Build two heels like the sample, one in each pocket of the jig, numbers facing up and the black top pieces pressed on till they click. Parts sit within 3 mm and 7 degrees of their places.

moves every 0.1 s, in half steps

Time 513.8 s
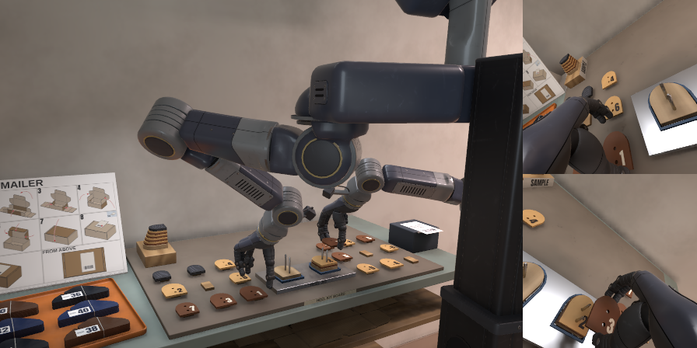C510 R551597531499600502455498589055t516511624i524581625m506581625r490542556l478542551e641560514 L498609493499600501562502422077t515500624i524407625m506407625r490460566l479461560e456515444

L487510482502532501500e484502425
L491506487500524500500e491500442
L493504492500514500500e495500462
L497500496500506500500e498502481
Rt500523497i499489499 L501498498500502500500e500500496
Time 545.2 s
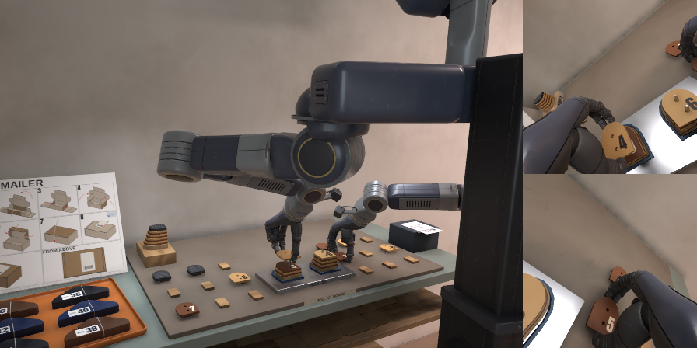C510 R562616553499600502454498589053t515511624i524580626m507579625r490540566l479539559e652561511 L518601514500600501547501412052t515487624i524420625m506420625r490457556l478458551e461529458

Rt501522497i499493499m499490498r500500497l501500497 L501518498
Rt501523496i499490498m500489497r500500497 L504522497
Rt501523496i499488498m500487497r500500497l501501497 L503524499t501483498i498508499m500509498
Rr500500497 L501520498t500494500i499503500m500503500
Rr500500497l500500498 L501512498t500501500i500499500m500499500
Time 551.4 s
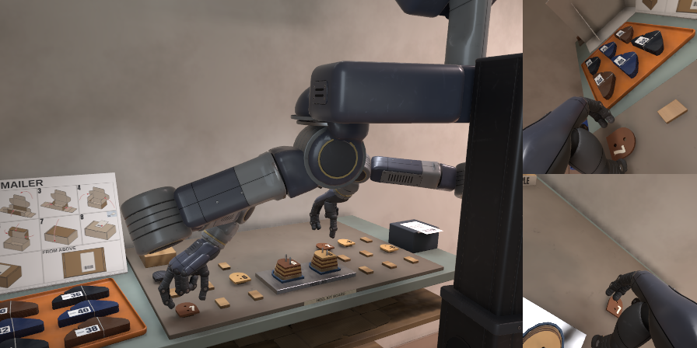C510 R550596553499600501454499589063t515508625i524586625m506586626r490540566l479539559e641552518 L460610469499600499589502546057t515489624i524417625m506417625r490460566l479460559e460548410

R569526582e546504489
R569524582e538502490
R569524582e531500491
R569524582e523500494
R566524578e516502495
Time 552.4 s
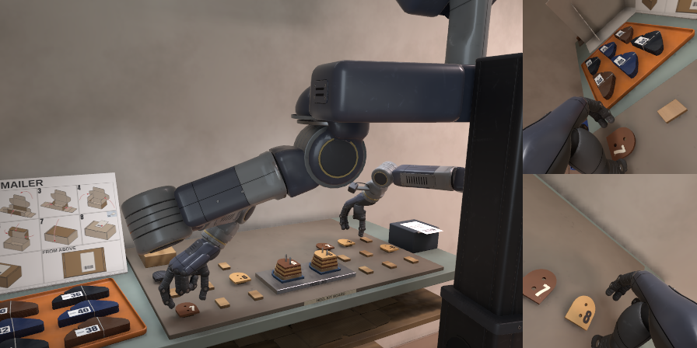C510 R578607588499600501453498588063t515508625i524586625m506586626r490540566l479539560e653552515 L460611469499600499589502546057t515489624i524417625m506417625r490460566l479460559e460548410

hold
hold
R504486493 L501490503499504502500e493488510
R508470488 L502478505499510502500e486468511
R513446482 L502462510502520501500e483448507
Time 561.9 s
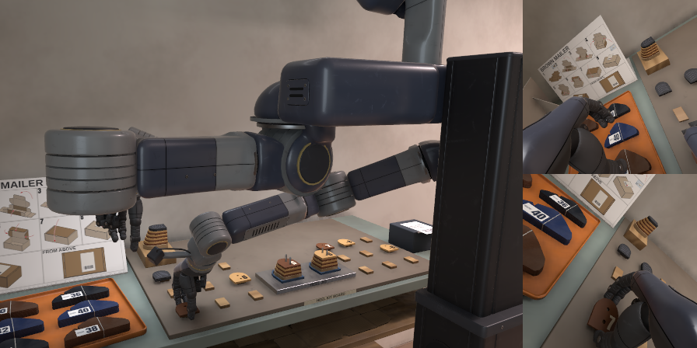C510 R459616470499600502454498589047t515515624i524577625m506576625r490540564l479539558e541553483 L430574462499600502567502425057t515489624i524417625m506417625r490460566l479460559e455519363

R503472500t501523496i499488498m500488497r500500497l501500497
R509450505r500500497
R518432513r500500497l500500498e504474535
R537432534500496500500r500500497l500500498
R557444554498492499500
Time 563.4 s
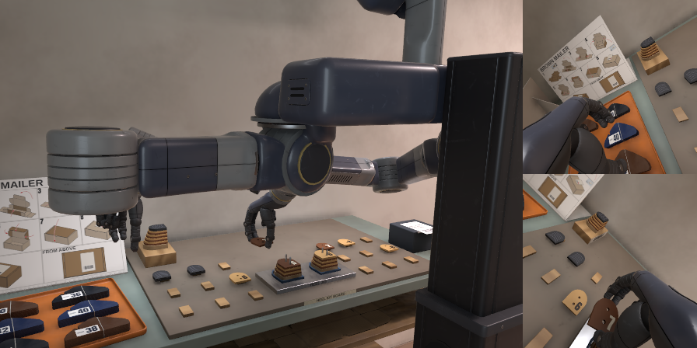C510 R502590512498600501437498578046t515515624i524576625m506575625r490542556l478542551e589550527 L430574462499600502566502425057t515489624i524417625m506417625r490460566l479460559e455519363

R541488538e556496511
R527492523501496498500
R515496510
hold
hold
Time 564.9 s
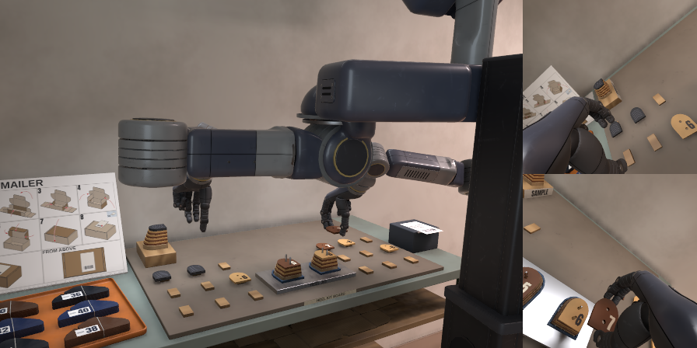C510 R552588530499600502455498589046t515515624i524576625m506575625r490542556l478542551e641549519 L463574495498600502546502411057t515489624i524417625m506417625r490460566l479460559e462519392

hold
hold
R503500499
hold
hold
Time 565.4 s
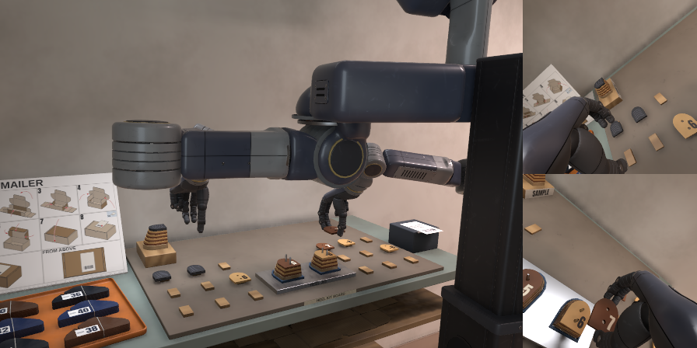C510 R551588530499600502455498589046t515515624i524576625m506575625r490542556l478542551e640549519 L461574495499600502547502412057t515489624i524417625m506417625r490460566l479460559e462519392

hold
hold
hold
R503500499 L501500498t500501500i500499500
R503506499 L499508497t500505500i500495500m500495500
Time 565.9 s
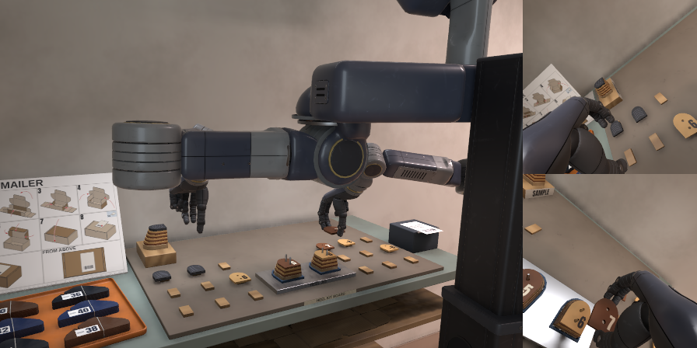C510 R550588530499600502455498589046t515515624i524576625m506575625r490542556l478542551e640549519 L461575494499600502547502412058t515490624i524416625m506416625r490460566l479460559e462519392

R503516499 L493522496
R503532499 L482546495
R503540499 L472568493m500499500
R503534499 L464582491e504542497
R504524500 L462586490
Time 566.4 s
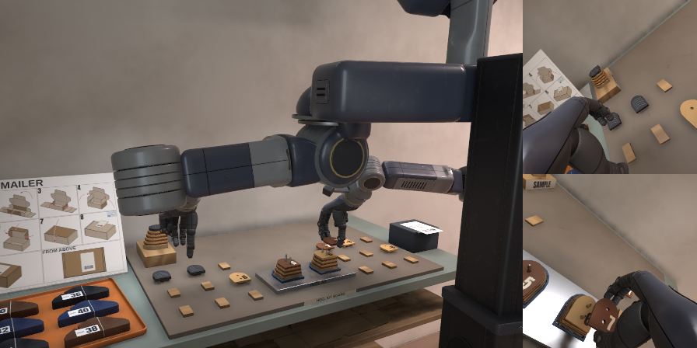C510 R551597530499600502455498589046t515515624i524576625m506575625r490542556l478542551e641553517 L453592493499600502547502412067t515494625i524412625m506412625r490460566l479460559e463527391

L465584489
R503502499 L470574489
L479552494
L487532495
L495514497
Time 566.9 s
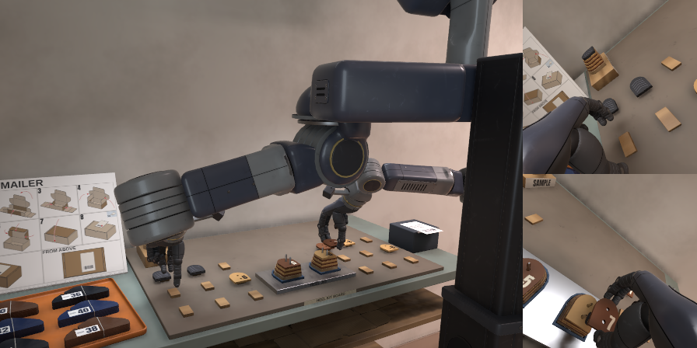C510 R551597530499600502455498589046t515515624i524576625m506575625r490542556l478542551e642554517 L447607491499600502547502412067t515494624i524412625m506412625r490460566l479460559e464537391

hold
hold
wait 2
R492500494499500502500 L512496504
R483500489500500504500 L526494511
R478500487e479500503 L549492523e492510521
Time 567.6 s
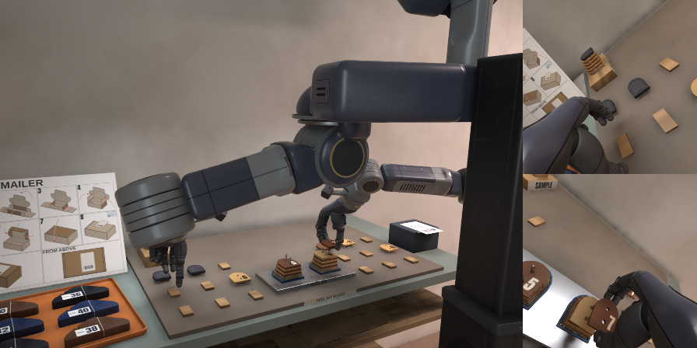C510 R549598529498600502454498589046t515515624i524576625m506575625r490542556l478542551e640555517 L449607493499600502547502412067t515494624i524412625m506412625r490460566l479460559e464539391

R479502487e475496505 L567490532
R487504491 L580494540
R494504495 L588498544
R499504497 L591504546
R504506497 L590510543e494542569
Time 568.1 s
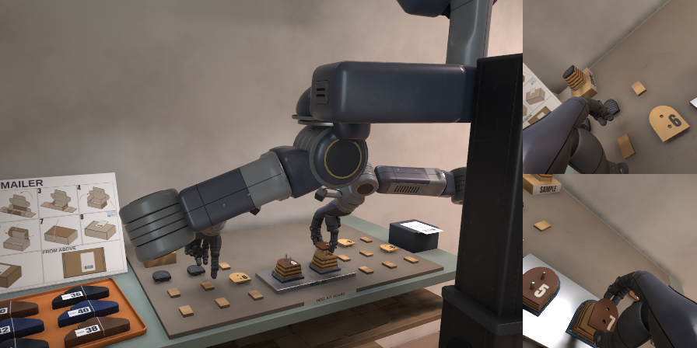C510 R545599527497600502455497589046t515515624i524576625m506575625r490542556l478542551e636555518 L470606504499600502547502412067t515494624i524412625m506412625r490460566l479460559e462548403

R504508497 L583514540
R503508499 L572518534
R503512499 L553514524
R503514499t501518498i499491499m500492498r500501500 L531510514
R501512498t500506500i500497500m500497500 L515504505
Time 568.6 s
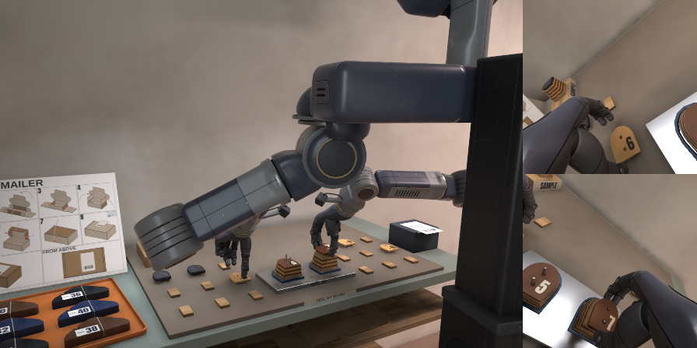C510 R545602527497600502455497589046t515514624i524576625m506575625r490542556l478542551e637556517 L486610512499600502547502412067t515494625i524412625m506412625r490460566l479460559e463557417

R501508498t500499500i500501500m500501500r500499500
R502506496t500498500i500502500m500503500r500499500
Rt500498500i500504500m500504501
R503502499t500497500i500504500m500505501
R503498499t500494500i500508500m500512501r500500503l501498502
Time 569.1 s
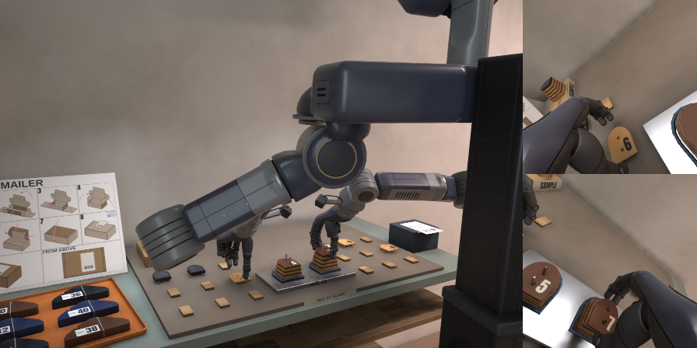C510 R545603527497600502455497589053t515510625i524580626m506578625r490542556l478542551e637557516 L487611512499600502547502412067t515494624i524412625m506412625r490460566l479460559e463557417

R504482502t500496500r500499503l501498505
R507468508t500499500m501505500r500499507l500499504
R518472531m501500500l500499503e519480507
R530484556r500500504l500500503e533480505
R536502574r500500502l500500503e540488500
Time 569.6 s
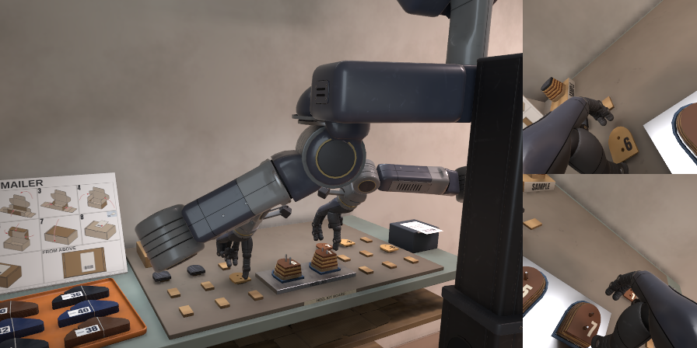C510 R548598534498600502455497589064t515507625i524586626m507586626r490540564l478539556e641553518 L486611512499600502547502412067t515494625i524412625m506412625r490460566l479460559e463557417

R541516583r500500502l500500503e541496494
R544522587500500500500e537496494
R543522584
R542522586501500498500
R542522586
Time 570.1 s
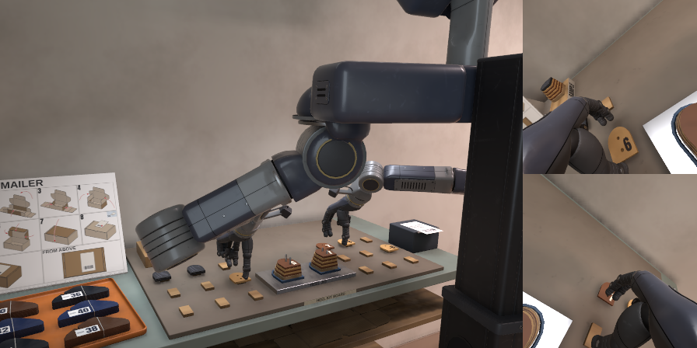C510 R559604558498600501454498589063t515508625i524586626m507586626r490540566l478539559e650552516 L487611512499600502547502412067t515494625i524412625m506412625r490460566l479460559e463557417

R542522586e512494499
R543522584e506492501
R539520578e498492504
R535516569
R524510550502498501500
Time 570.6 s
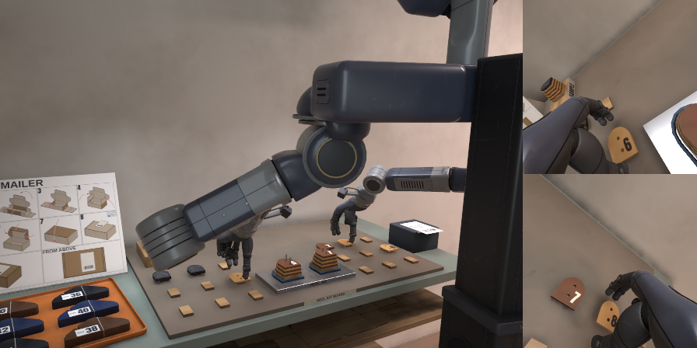C510 R569610580499600501455499589063t515508625i524586626m507586626r490540566l478539559e651551517 L487611512499600502547502412067t515494624i524412625m506412625r490460566l479460559e463557417

R516506530
R507502513
hold
hold
hold
hold
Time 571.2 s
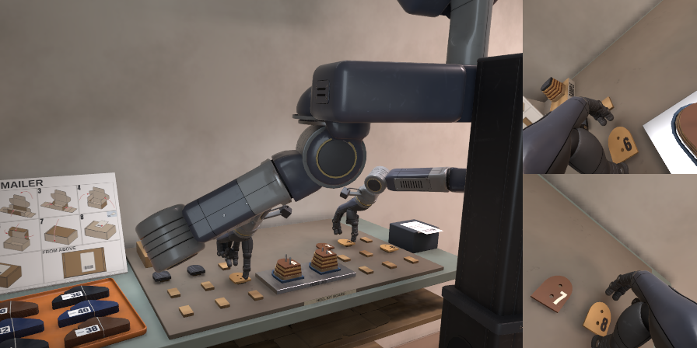C510 R571611585498600502454498589063t515508625i524586626m507586626r490540566l478539559e650551517 L487611512499600502547502412067t515494625i524412625m506412625r490460566l479460559e463557417

hold
R504510497501500498500
R504520497t500503500i499496500m500496500
R501524498t500504500m500495500
R501520498i500495500m500495500
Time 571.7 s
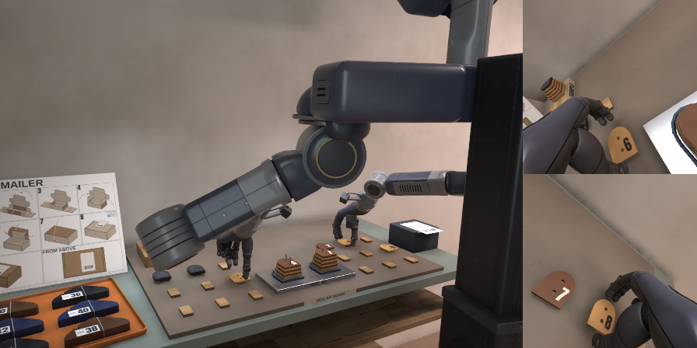C510 R571615585499600502454498589057t515510625i523583626m507582626r490540566l478539559e649552516 L487611512499600502547502412067t515494625i524412625m506412625r490460566l479460559e463557417

R502512496t500504500i500495500m500495500
Rt500504500i500495500m500495500
Rt500504500i500495500m500494500
Rt500504500i500495500m500494500
Rt500499500i500495500m500499500
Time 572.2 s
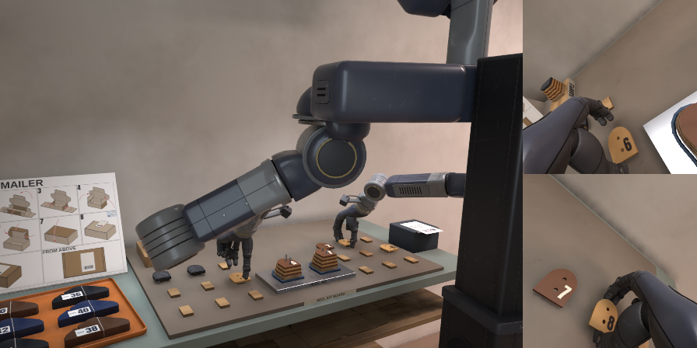C510 R571616584499600502454498589047t515513625i524576626m507575626r490540566l478539559e649553516 L487611512499600502547502412067t515494624i524412625m506412625r490460566l479460559e463557417

Rt500505499i500498499m500498499
Rt501514498i499496499m500494498r500500498l501500498
Rt501522496i499492498m499490497r500500497
R501488498t501522496i499490498m499490497l501501497
R501474498t501522496i499488498m500488497r500500497
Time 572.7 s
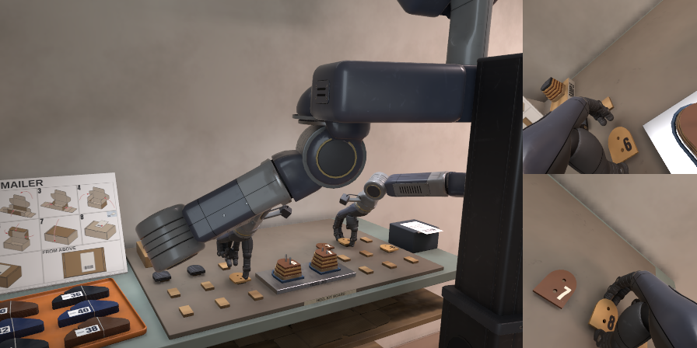C510 R571614584499600502454498589044t515516624i524575625m506575625r490540563l479540556e649553516 L487611512499600502547502412067t515494624i524412625m506412625r490460566l479460559e463557417

R498450490r500500497l500500498e507476508
R494434477r500500497l500500498e513470509
R483438449r500500497l500500498e513478505
R473454421e511490501
R468472408t502523496r500501497l500501498e504498500
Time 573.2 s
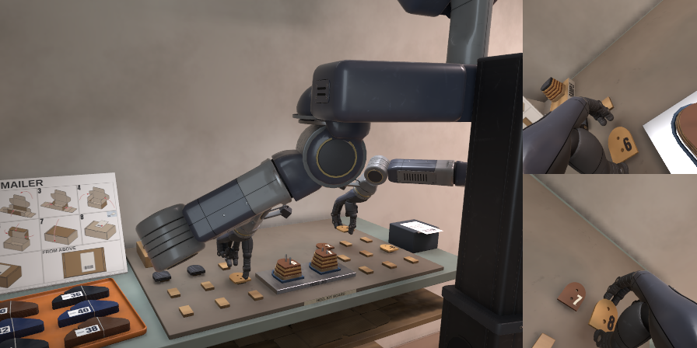C510 R567600572499600502454497589044t515515624i524575625m506574625r490540559l479540553e653548517 L487611512499600502547502412067t515494625i524412625m506412625r490460566l479460559e463557417

R465486402498502499500e494508499
R463492401e487512500
R463494401r499501499l500501499e481512502
R465494400e474510503
R465494402e467510503
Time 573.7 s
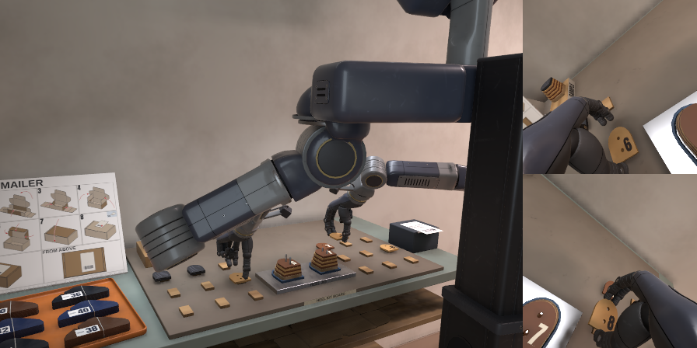C510 R557598545499600502455498589044t515515624i524575625m506574625r490542556l478542551e650550517 L487610512499600502547502412067t515494625i524412625m506412625r490460566l479460559e463557417

R469494410e464510504
R473494424500500500500e464508504
R480496445e471504503
R488498465
R497498483
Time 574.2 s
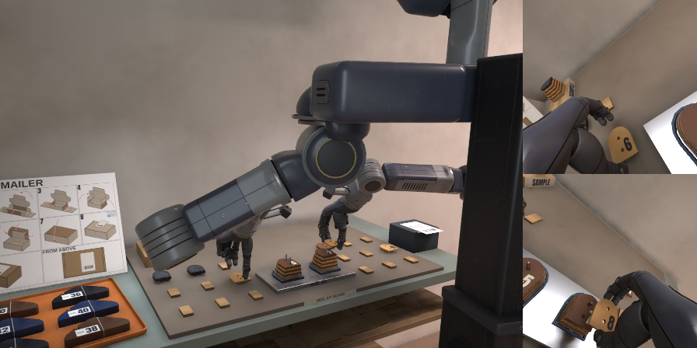C510 R551597530499600502455498589044t515515624i524575625m506574625r490542556l478542551e642552518 L486611512499600502547502412067t515494624i524412625m506412625r490460566l479460559e463557417

R501498494
hold
hold
R492500494500502500500 L503508499500502500500
R480500490501502498500 L503520499t500496500i500505500m500504500
R477502488 L501524498t500495500m500505500
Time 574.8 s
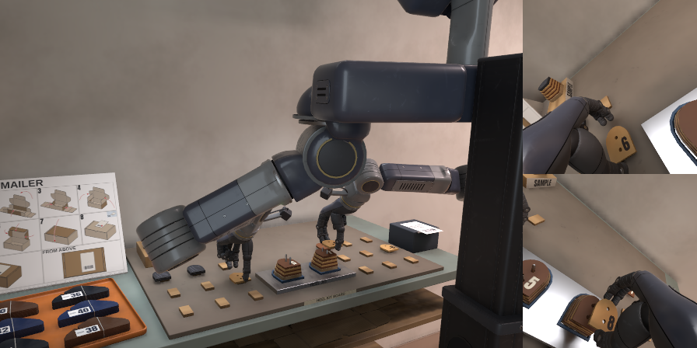C510 R549598529500600502455498590044t515515624i524575625m506574625r490542556l478542551e638553518 L487613512499600502546502411065t515493625i524413625m506413625r490460566l479460559e464558417

R479502489 L501522498i500505500m500505500
R487504491 L501512498t500496500i500505500m500505500
R496504496 L503502499t500496500i500505500m500505500
R501504498 Lt500496500i500505500m500505500
R503506499 Lt500501500i501500500m500505500
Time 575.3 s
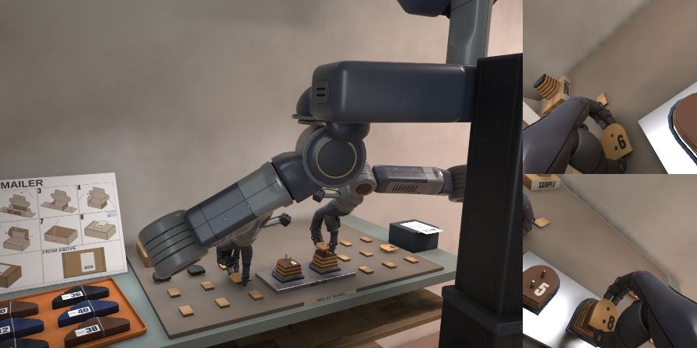C510 R545599527500600502456498590044t515515624i524575625m506574625r490542556l478542551e634553518 L487616512499600502546502411052t515488625i524421625m506421626r490460566l479460559e465560416

R503508499 Li500499500m500505500
R503510499t501517497i499492499m500491498r500501499 Lt501492499i499503500m500503499
R501512498t500506500i500497500m500497500r500501500 Lt501482498i499508499m500505498r500500497l500500498
R501512498500500500500t500499500i500501500m500501500r500499500 Lt501475496i499511498m500508497
Rt500498500i500502500m500502500r500499500 Lt501478496m500510497r500500497l501500497
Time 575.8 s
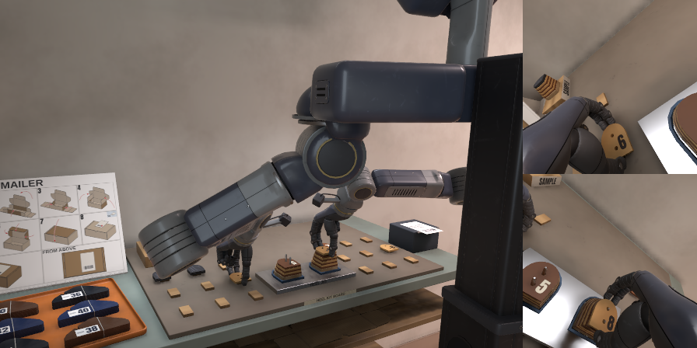C510 R545602527500600502456498590046t515514625i524576625m506575626r490542556l478542551e634555517 L487616512499600502546502411049t515486624i524422625m506423625r490460564l479460558e465560416

Rt500497500i500503500m500503500 Lt501477496i499512498m500511497r500500497
R504498497t500496500i500504500m500504500 Lr500500497l501499498
R503492499t500493500i500510500m500511500r500499502l501498502 Lr500500497l500500498
R504478506t500495500m500509500r500499506l501497503e501484507 L504486497
R505468516r500499505l500498506e504478511 L505470498t502478496r500499497l500500498e490484506
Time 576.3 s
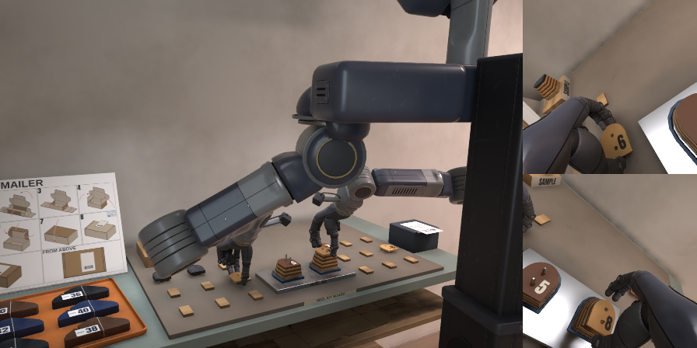C510 R545600528501600502455498590064t515507625i524586625m507586626r490540559l479540553e635553518 L487615512499600502546502411048t514486624i524422625m506423625r490460560l479460554e464559416

R509482545i499501500e515484505 L513446497e486476515
R514506574r500500502l500500503e524492501 L529430497e487478522
R519522592499498502500r500500502l501500502e525496499 L561434495r499499498l500499498e493492541
R519528599r500500502l501500502e521500499 L587450492500498500500e501506561
R518532601r500500502e512500499 L593468493e509518572
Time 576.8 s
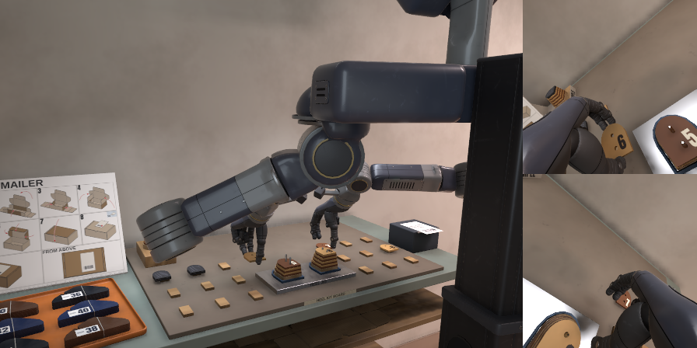C510 R548602548500600501455499589066t515506625i523587625m507587626r490540564l479539559e640551519 L498600511499600502546502411048t515486624i524422625m506423625r490459556l478459552e462556425

R517532600r500500502e503500499 L587482492r500498499l500499499e516520571
R516530598r500500502e496500500 L564490494
R515526586501498503500e488500501 L540494496
R511518562e488500501 L520498496
R506512537
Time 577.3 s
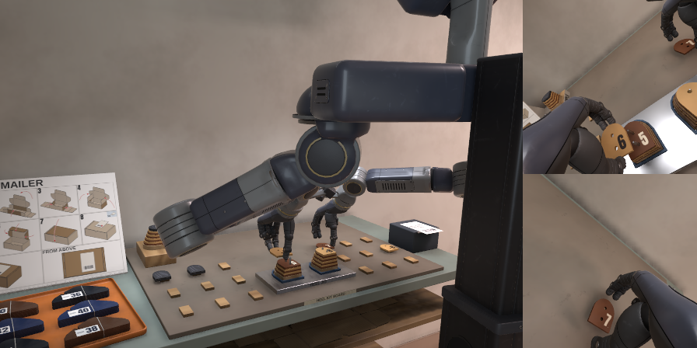C510 R552610572499600501454499589066t515506625i523587625m507587626r490540566l479539559e638551519 L513597510499600502547502412048t515486624i524422625m506423625r490457556l478458551e465560437

R503506517
hold
hold
hold
R502510496 L512500504501498498500
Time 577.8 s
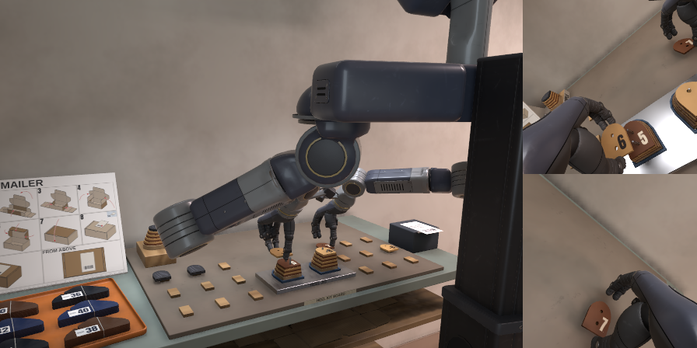C510 R552611574499600502454498589066t515506625i523587625m507587626r490540566l479539559e638551519 L513597510499600502547502412048t515486624i524422625m506423625r490457556l478458551e465560437

R502520496t500504500i500496500m500496500 L521500508502498496500
R501524498t500505500i500495500m500495500 L523500512
R501522498i500495500m500495500 L521502511
Rt500504500i500495500m500494500 L517504506
R501502498t500504500i500495500m500494500 L510504503
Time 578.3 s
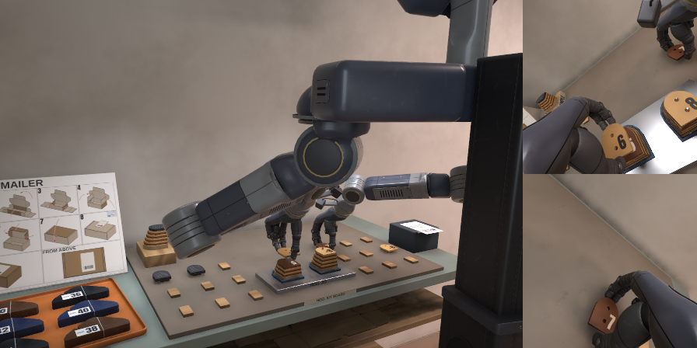C510 R552616574499600501454498589053t515512625i523580625m506580626r490540566l479539559e637553518 L518598513501600502547502412048t515486624i524422625m506423625r490457556l478458551e468562442

Rt500504500i500495500m500494500 L504504500
Rt500504500i500495500m500494500 L501506498
Rt500503500i500499500m500498499 L501508498
Rt500512499i500496499m500495498r500500498l500500498 L501510498
Rt501521497i499492499m500492497r500500497 L501514498
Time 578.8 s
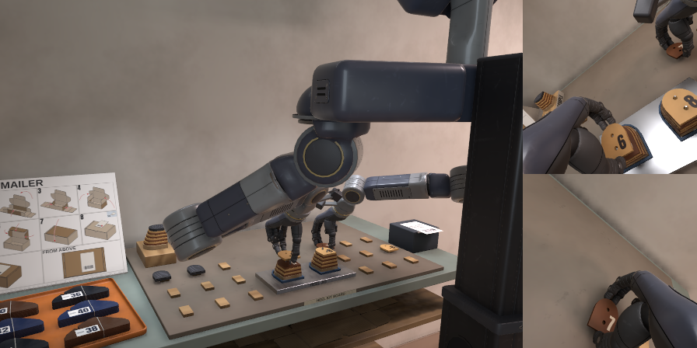C510 R552616574499600501454498589048t515514625i524577625m506576625r490540565l479539558e637554518 L518601513501600503547502412048t515486624i524422625m506423625r490457556l478458551e468563442

Rt501523496i499490498m500490497r500500497l501500497 L502518496t502483498i499509499m500508499
Rt502523496i499488498m499488497r500500497 L501518498t501494500i500503500m500503500
Rr500500497l501501497 L501514498t500501500i500499500m500499500
Rm500488497r500500497 Lt500502500i500498500m500498500
R503496499r500500497l500500498 Lt500503500i500497500m500497500
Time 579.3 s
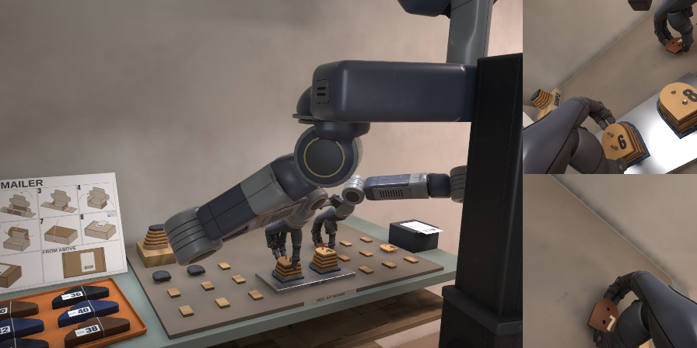C510 R552616574499600502454498589046t515514625i524576625m506575625r490540560l479540554e637554518 L518604513501600503548502412053t515489624i524420625m506421625r490457556l478458551e469564440

R503488499r500501497l500500498 L503498499t500504500i500496500m500496500
R501474498 L503494499t500505500i500493500m500492500r500502504l500502504
R500452496e504476511 L498480499r500501503l500501503e496490509
R497432487r500501498l500501499e506468514 L491468500t500499500i499499500m500499500r500502506l501502506e489484508
R488426467e503470513 L467466503t500498500r500501504l501500503e483478489
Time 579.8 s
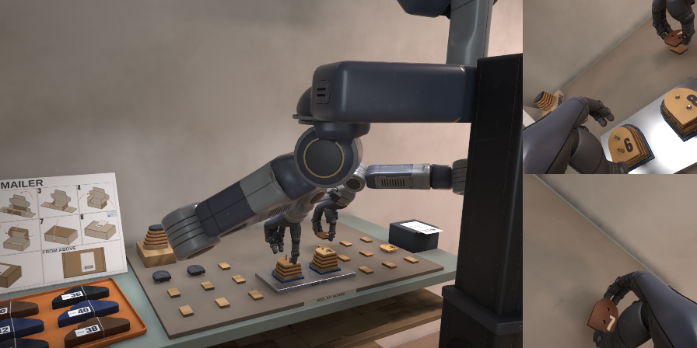C510 R551604572499600502454498589046t515514625i524576625m506575625r490541557l479540552e638549520 L517600514501600502547502412063t515492624i524414625m506414625r490459561l478460556e468562441

R474432444e496474509 L440474508l500500503e477474466
R464454424r499501499l500501499e484486505 L419494510i500501500r500500502l500500502e477476448
R458476410e476496504 L409512512r500500502e482480442
R456488406 L403520514499500502500r500500502e486484444
R457492407 L405522515r500500502l500500501e489484454
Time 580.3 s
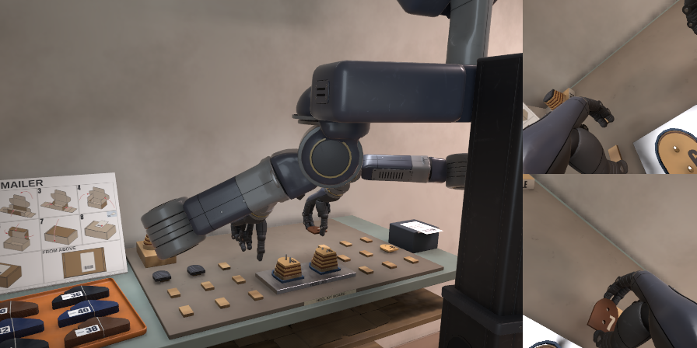C510 R541595551499600502454498589046t515514625i524576625m506575625r490542556l478542551e634546521 L493601517500600502547501412061t515491624i524415625m506416625r490460564l478460558e462556428

R458496405 L405522515r500500502e492484462
R458498405 L406520513502502501500e493484470
R456500406 L406520513l501501501e493484479
R457504407 L408520514
R464506417500498500500 L412518514499500502500
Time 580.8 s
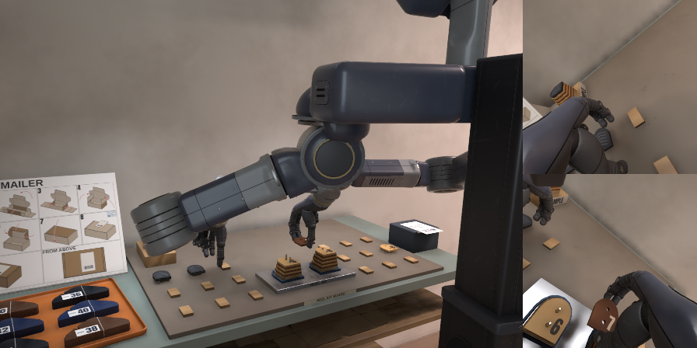C510 R529596525499600502454498589046t515514625i524576625m506575625r490542556l478542551e620548520 L467607522500600502546501411061t515491624i524415625m506416625r490460566l479461560e460552420

R471508429 L424516513
R480508450 L448510510
R488504470 L469506504
R496500487 L487500500
hold
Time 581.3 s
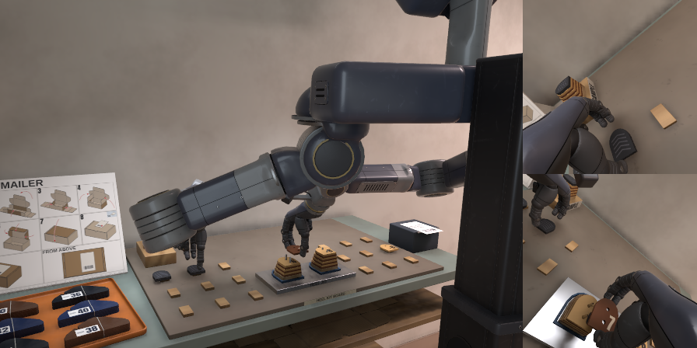C510 R524597516499600502453498588046t515514625i524576625m506575625r490542556l478542551e612550517 L456610524500600501546501411061t515491624i524415625m506416625r490460566l479461560e460551421

hold
hold
R494500495497500501500e491494500 L503510499e501500503
R483502489496502503500 L503522499t500496500i500505500m500504500e503506504
R478502487 L503526499502502501500t500495500m500505500e505510503
R479502487 L504522497t500495500i500505500m500505500
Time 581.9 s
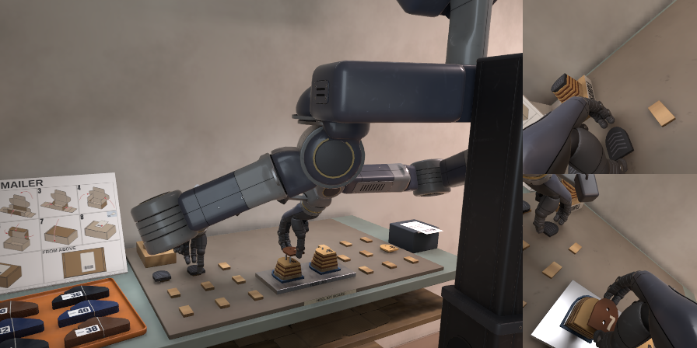C510 R521598514498600500454499589046t515514625i524576625m506575625r490542556l478542551e609549516 L456614524499600502546502411054t515488624i524419625m506419625r490460566l479461560e460552421

R487502491 L504510497t500496500i500505500m500505500
R496502496 Lt500496500i500505500m500505500
R501504498 L503498499t500496500i500505500m500505500
R503506499 Lt500501500i500505500m500505500
R503508499 Lt500497500i500501500m500502500
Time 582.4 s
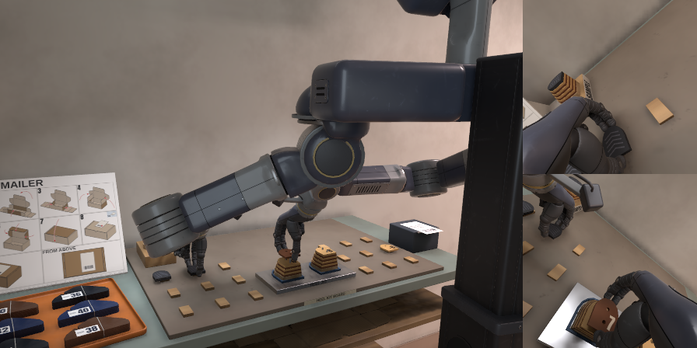C510 R519599514498600500454499589046t515514625i524576625m506575625r490542556l478542551e607550515 L456615524499600502546502411045t515485625i524425625m506425626r490460566l479461560e461553421

R501510498 Lt501487498i499504499m500504498r500500498l500500498
R501512498 Lt502478496i499507499m500507497r500500497
R503514499t501518497i498491499m500492498r500501500 Lt502477495i499509498m500509497r500500497l501500497
R503512499t500506500i499497500m500497500 Lt501478495i499512498m500511497r500500497
R503508499t500499500i500501500m500501500r500499500 Lm500512497r500500497l501499497
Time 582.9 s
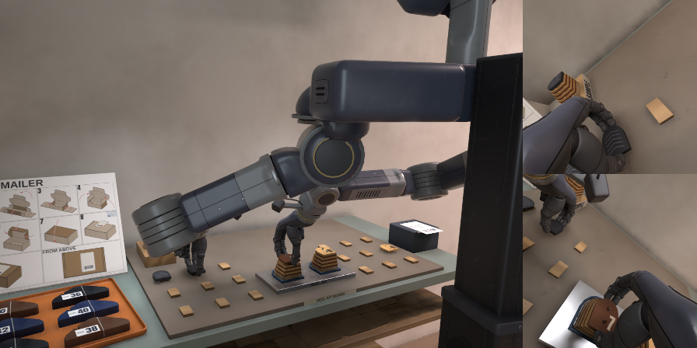C510 R519603514498600500454499589047t515514625i524576626m506576626r490543556l478542551e607552515 L456615524499600502546502411042t516482624i524425625m506425625r490460563l479461557e461553421

Rt500498500i501502500m500502500r500499500 Lr500500497
Rt500497500i500503500m500503500 Lr500500497l500500498
R504498497t500496500i500504500m500504500 Lm500511497r500500497l500500498
R503492499t500494500i500507500m500508500r500500503l500499504 L503496499
R506478501t500497500i500506500r500499503l500499503 L503486499r500499498l500499498
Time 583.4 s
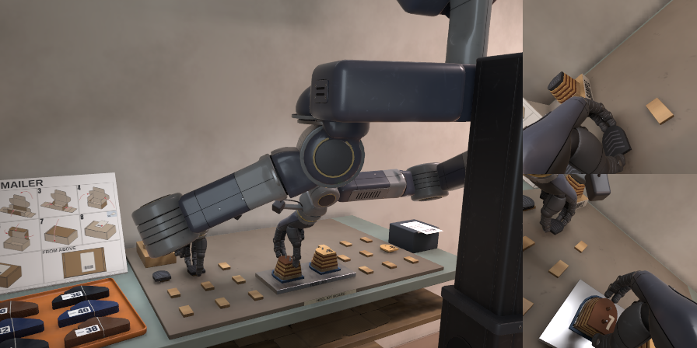C510 R519603514498600500454499589058t515508625i524582626m506582626r490542557l478541552e608552515 L456615524499600502546502411042t515483624i524426625m506426625r490460558l479460553e461553421

R513464506r500499507l501498506 L503470499
R536460522l501499504e533482519 L505444498
R562466540l500500503e563484525 L517422497r499499499l500499499
R581480552r500500502l500500502e585492523 L547424499
R589490558r500500502e594498514 L580436500
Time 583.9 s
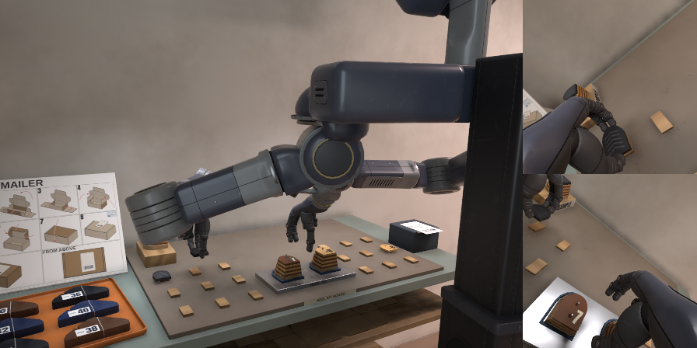C510 R530595522498600500454499589063t515507625i524586626m506586626r490541564l478540558e620548519 L460601524499600502546502411042t515483624i524426625m506426625r490459557l478459551e458547421

R591496559e596500506 L601460499r500498499
R589500558501500498500r500500501e594498500 L608482499
R587506557 L611494498
R587510559 L611494498e508512560
R587518558 L613494499e511510571
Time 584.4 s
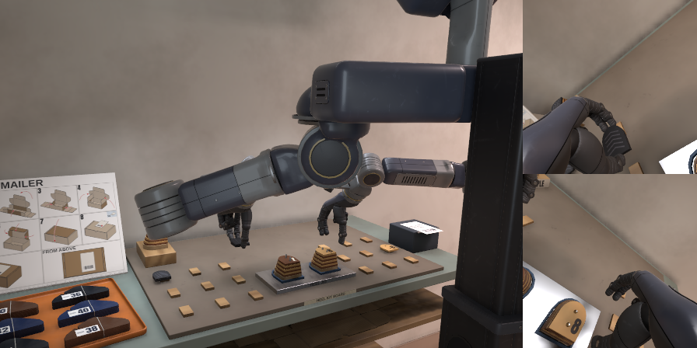C510 R554596538498600501454499589063t515507625i524586626m506586626r490540566l478539559e647549518 L489595524499600502546502411042t515483624i524426625m506426625r490457556l478459551e459549432

R587522558 L614494499e519512579
R586524557 L614496499e527516585
R586526557 L613498499e536518590
R587526558 L611502498e544518591
R586524557503500499500 L610506499498502499500e553518590
